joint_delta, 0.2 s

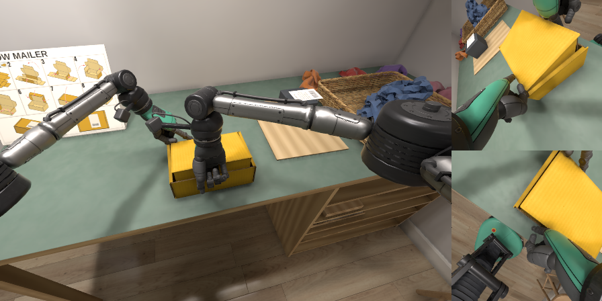R joints 84 12 -90 81 93 -94 57, 369 40 916, -78 -17 -61, 59 14 -79, 0, tips 30 83 85, 26 133 108, 5 41 65, -10 38 58, -14 29 74. L joints 68 32 -59 59 85 -79 -62, 586 200 879, -3 21 -98, -15 97 21, 0, tips 31 -80 83, 16 -143 97, 5 -40 64, -10 -38 58, -13 -30 80. Torso joints 283. Base. Head 0 41. Camera 120 0 1338, 69 0 -72, 0 -100 0

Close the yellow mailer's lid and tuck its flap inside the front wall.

R501498488487508511490500t500500500i504502498m500500500r500499500l504501498 L499499497504500497488500t500501502i508497497m500500500r500501501l502500498 B500500500
